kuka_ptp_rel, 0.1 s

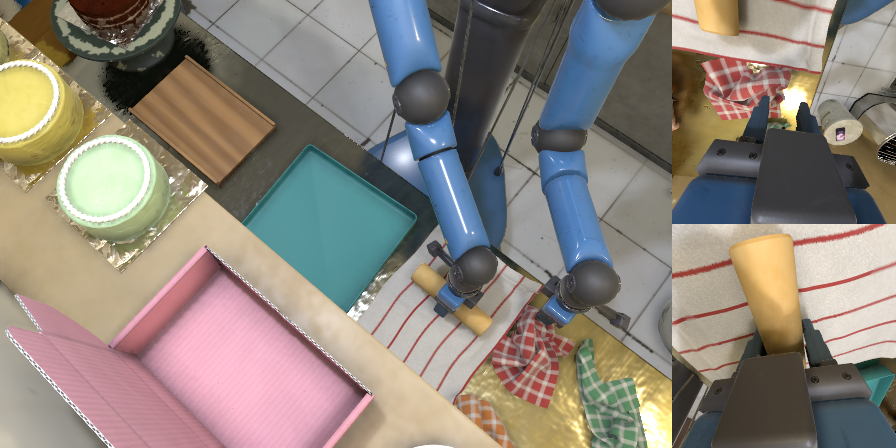R joints -51 43 29 -7 -70 -26, 464 220 840, 12 -3 -99, 98 -18 12, 52. L joints 31 2 108 0 -110 -132, 394 401 922, 1 0 -100, -98 19 -1, 40. Torso joints 766. Base. Camera 769 198 2078, -25 -22 -94, -53 85 -5

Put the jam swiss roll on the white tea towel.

R: PTP_REL {A1 0.01, A2 0.05, A3 -0.10, A4 0.00, A5 0.05, A6 0.00}
R: GRIP(69.8)
